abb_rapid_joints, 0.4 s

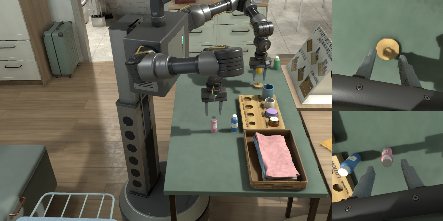R joints 104 8 -106 136 -70 0 -76, 333 -88 113, 0 0 -100, -92 -39 0, 51. L joints 104 52 -123 112 -67 0 75, 462 380 58, 0 0 -100, -95 -31 0, 43. Torso joints 727. Base. Camera 696 -1444 1081, -34 76 -56, 93 37 -6
T_ROB_R: MoveAbsJ [104.2,7.6,-105.8,136.5,-70.3,0.1,-76.1], vmax, fine, tool0;
T_ROB_R: g_MoveTo 50.8;
T_ROB_L: MoveAbsJ [103.7,52.0,-122.7,111.7,-66.6,-0.1,75.1], vmax, fine, tool0;
T_ROB_L: g_MoveTo 42.8;
Set_torso [726.5];
Set_base [0.0,0.0,0.0];

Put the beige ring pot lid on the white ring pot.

T_ROB_R: MoveAbsJ [104.2,7.6,-105.8,136.4,-70.3,0.1,-76.1], vmax, fine, tool0;
T_ROB_L: MoveAbsJ [102.5,51.8,-122.8,111.0,-65.8,-0.8,74.6], vmax, fine, tool0;
T_ROB_L: g_MoveTo 39.8;
